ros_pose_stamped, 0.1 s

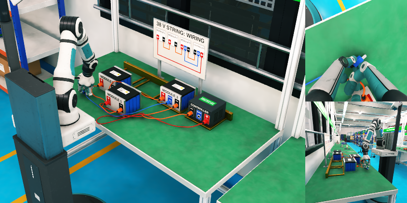R 425 358 34, -4 35 -94, 98 19 2, 13, tips 0 -10 149, -20 6 93, 6 14 144, -10 15 148, -26 -8 108. Base. Camera -841 -1497 1394, 60 59 -54, 71 -71 1
pose: {position: {x: 0.4254, y: 0.3577, z: 0.0338}, orientation: {x: -0.626, y: -0.759, z: -0.123, w: 0.130}}
gripper: {position: 0.0130}
thumb: {thumb_x: 0.0000, thumb_y: -0.0100, thumb_z: 0.1487}
index: {index_x: -0.0201, index_y: 0.0065, index_z: 0.0929}
middle: {middle_x: 0.0061, middle_y: 0.0140, middle_z: 0.1441}
ring: {ring_x: -0.0103, ring_y: 0.0151, ring_z: 0.1478}
little: {little_x: -0.0256, little_y: -0.0081, little_z: 0.1079}
base: {forward: 0.0000, left: 0.0000, turn_left: 0.000}

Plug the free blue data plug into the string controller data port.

pose: {position: {x: 0.4198, y: 0.3539, z: 0.0435}, orientation: {x: -0.632, y: -0.762, z: -0.129, w: 0.054}}
gripper: {position: 0.0000}
thumb: {thumb_x: 0.0000, thumb_y: -0.0080, thumb_z: 0.1457}
index: {index_x: -0.0202, index_y: 0.0065, index_z: 0.0929}
middle: {middle_x: 0.0021, middle_y: 0.0011, middle_z: 0.1369}
ring: {ring_x: -0.0082, ring_y: 0.0101, ring_z: 0.1459}
little: {little_x: -0.0255, little_y: -0.0081, little_z: 0.1084}
base: {forward: -0.0001, left: -0.0002, turn_left: 0.000}
